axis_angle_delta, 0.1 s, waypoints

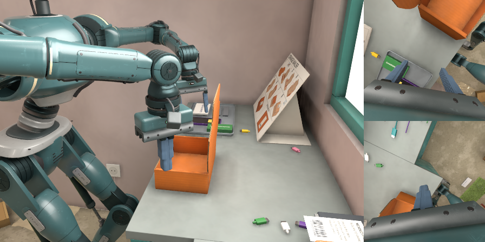R 471 -282 183, 1 1 -100, -74 -67 -1, 0. L 428 234 114, 13 -9 -99, -93 -35 -10, 81. Base. Camera 646 -848 519, -22 90 -37, 97 23 -1

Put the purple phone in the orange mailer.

right position: 0.0 0.0 0.0; rotation: -0.96 0.17 -0.23 0.5
left position: -0.2 1.6 0.0; rotation: 0.43 0.42 -0.80 6.6; gripper: 8.7
base: 0.0 0.0 0.0
